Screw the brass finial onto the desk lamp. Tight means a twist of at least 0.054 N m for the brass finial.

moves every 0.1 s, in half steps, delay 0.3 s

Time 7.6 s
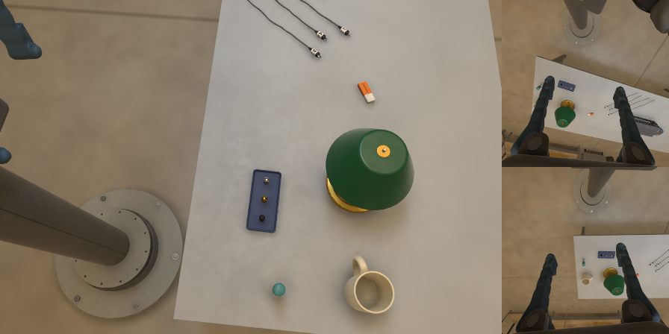C570 R434591267500600500494500600124e413555191 L435590333500600500494500600124e434561408

hold
L506508497500490502500
L515520494499476506500
L530536487497456512500
L542552483496436516488
L557568476494424519500
L568582472490416521484
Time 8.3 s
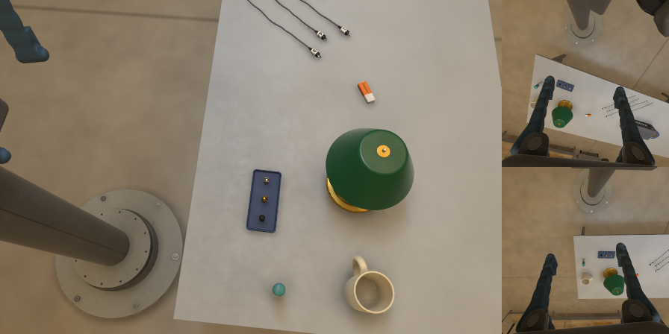C570 R434591267500600500494500600124e413555191 L436592332498600500486500599124e435562408

L578592467488414519500
L582598465486414517484
L583600463484414514500
L585600463481414512484
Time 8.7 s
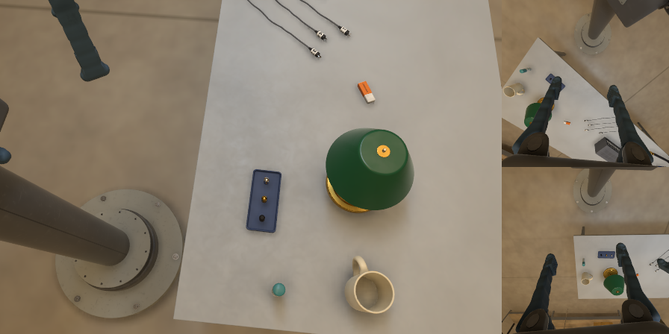C570 R434591267500600500494500600124e413555191 L446603328489599493446500584096e442572408

L585598463479414510500
L587598464477414507483e506610521
L587598464477414505500e500608520
L589598464478414501484e496604518
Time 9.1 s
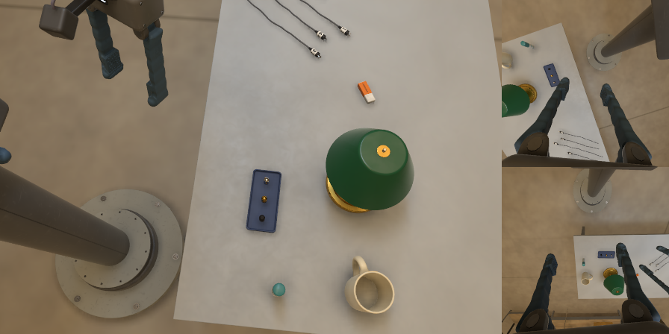C570 R434591267500600500494500600124e413555191 L459619323487597478413500549067e448589410

L589596464476414497500
L589596464476414495489
L590596466477414493500
L588598468477414491500
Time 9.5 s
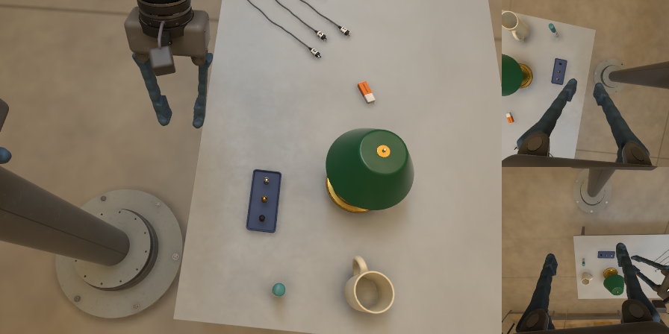C570 R434591267500600500494500600124e413555191 L474636317499593463400499502036e448606413

L586600470479414488500
L580604471480414484500
L575608474482414482500
L567612477484414480500
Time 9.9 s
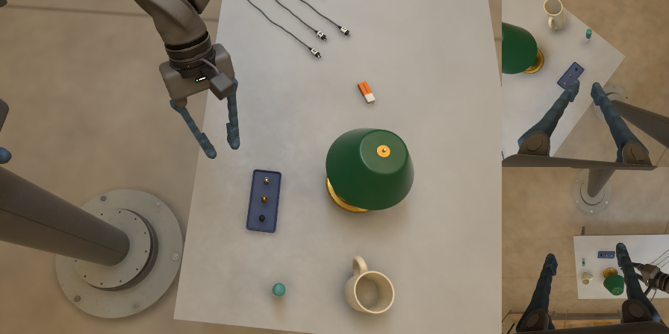C570 R434591267500600500494500600124e413555191 L487650312518588457408499460026e447621414

L555598480486424480500e521518458
L536580482492440483500e538438464
L524558487494456485500e555364462
L517552496497462490500e559326442
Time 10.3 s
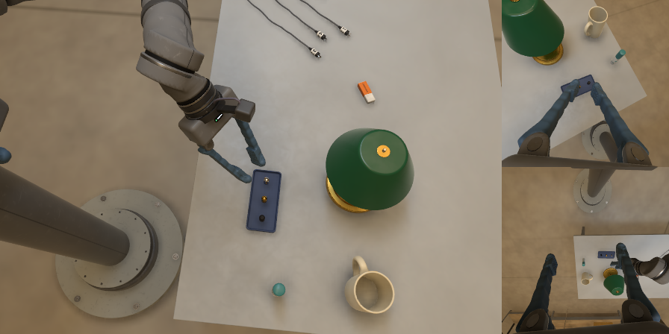C570 R434591267500600500494500600124e413555191 L500668308545582464438500422026e447634409

L516550500497464492500e554314414
L516554504497462492500e549306367
L517560510499458492500e540322323
L519564514499452490500e528372308
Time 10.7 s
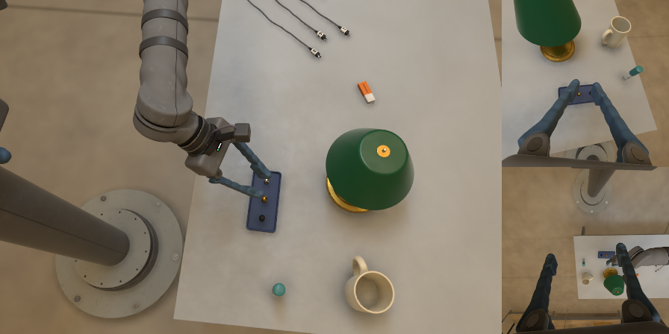C570 R434591267500600500494500600124e413555191 L505682304562575478466500406026e455620402

L518564516501448488500e520444321
L515568514502436484500e517512333
L507570509502428482500e512558342
L499562506504430482500
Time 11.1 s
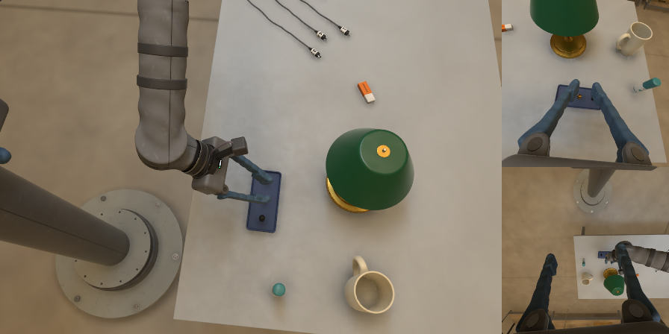C570 R434591267500600500494500600124e413555191 L507691305570571492489500401026e462592377

L493548505504440486500
L494530503503460492500
hold
hold
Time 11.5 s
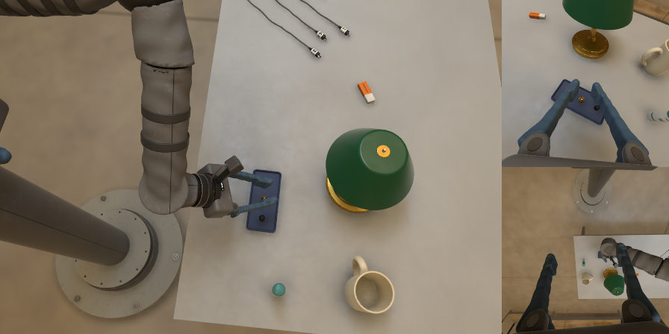C570 R434591267500600500494500600124e413555191 L509702307575564520526500403026e464596352

L498502502
hold
hold
hold
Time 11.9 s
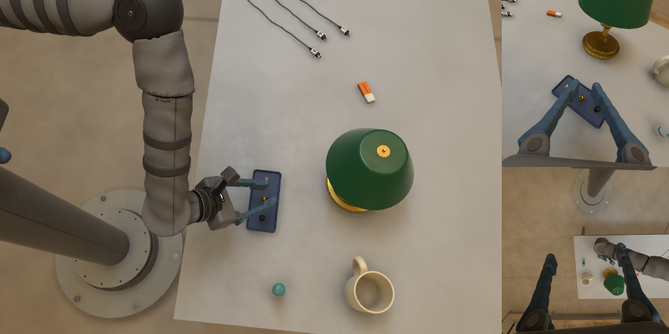C570 R434591267500600500494500600124e413555191 L509704307573562530538500408026e464602343

L498514500
L498526500
L498540500
L498544500
L498538500
L498530500
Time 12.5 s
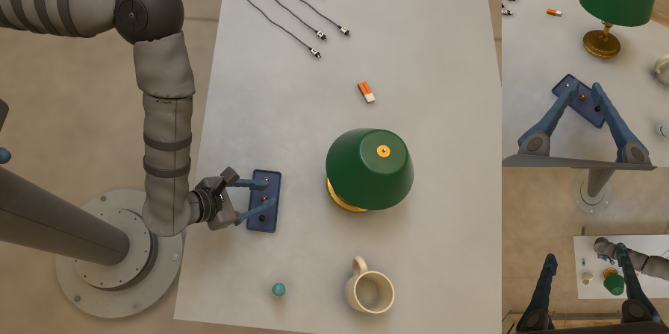C570 R434591267500600500494500600124e413555191 L508705307573562530538500408026e464604343

hold
hold
hold
L500500500500500500483
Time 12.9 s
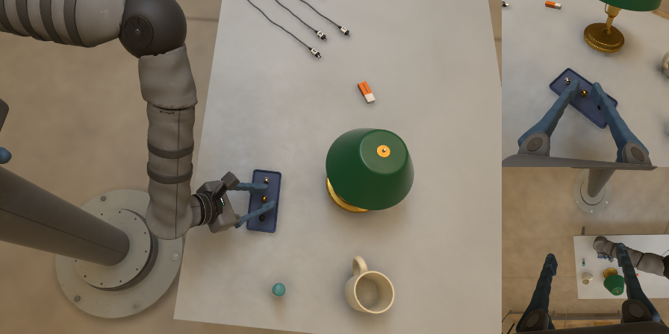C570 R434591267500600500494500600124e413555191 L508712307573562530538500408026e464609342

hold
hold
hold
hold
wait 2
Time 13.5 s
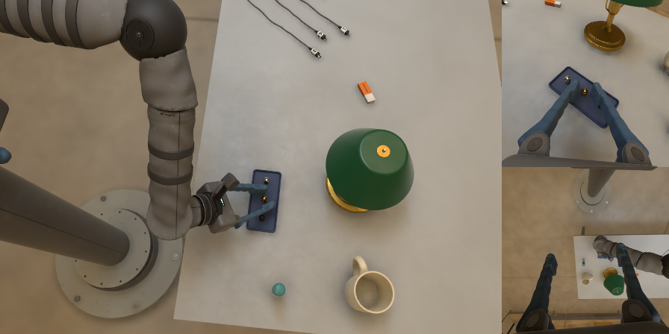C570 R434591267500600500494500600124e413555191 L508713307573562530538500408026e464610342

hold
L500488500
L502472502500500500490
L506450503500498500500
L508430503500496500500
